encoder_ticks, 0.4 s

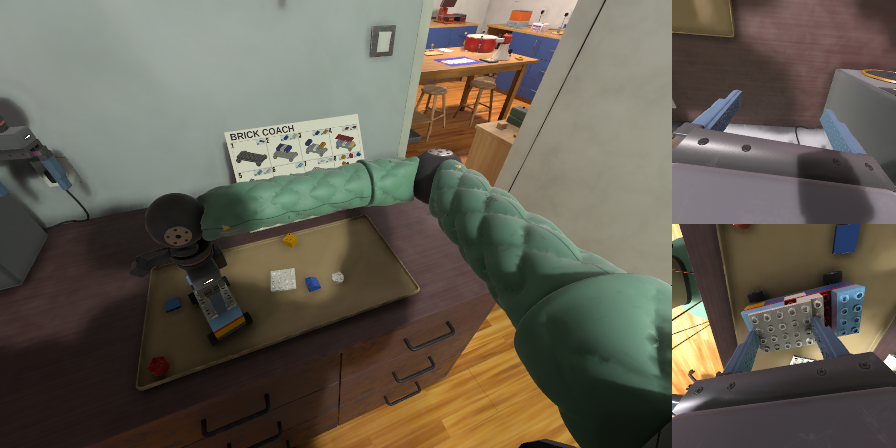R joints 79 14 -89 116 -101 93 -14, 535 167 99, 0 0 -100, 90 45 0, 73. L joints 80 66 -67 96 -93 104 -151, 776 521 260, 0 0 -100, 0 100 0, 110. Torso joints 640. Camera 146 -11 606, 73 -16 -66, -21 -98 1
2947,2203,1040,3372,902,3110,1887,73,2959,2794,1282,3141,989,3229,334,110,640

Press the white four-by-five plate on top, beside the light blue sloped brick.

2947,2204,1040,3374,903,3110,1888,88,2959,2795,1282,3143,989,3228,334,110,640
